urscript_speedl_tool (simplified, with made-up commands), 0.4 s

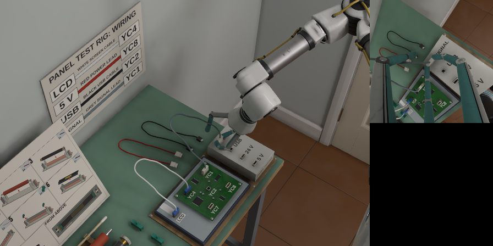R 117 1364 1039, -32 91 25, 77 41 -49, 44, tips 0 -51 199, 18 -3 199, -15 -6 197. Base. Camera 1437, 0 78 63, 100 0 0

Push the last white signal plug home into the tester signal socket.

speedl(in_tool([-0.002, 0.011, 0.012, 0.02, 0.04, -0.02]), a=5)
rq_move(212)
set_thumb([0.000, 0.000, 0.000])
set_index([0.000, 0.000, 0.000])
set_middle([0.000, 0.000, 0.000])
set_base([0.000, 0.000, 0.000])
